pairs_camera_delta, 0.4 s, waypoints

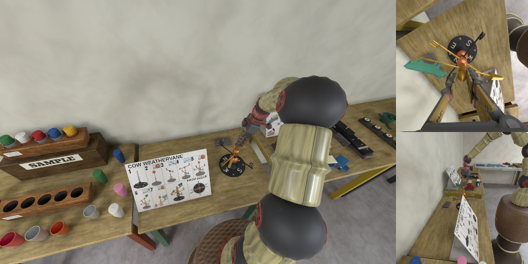R 240 52 921, -22 63 75, -14 74 -66, 23. Base. Camera 1741, 0 -67 -74

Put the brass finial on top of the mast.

position x=-2 y=+2 z=-3 rotation rx=-0.7 ry=+33.3 rz=+36.9 grip=-10 | base forward=+0 left=+0 turn_left=+0.0
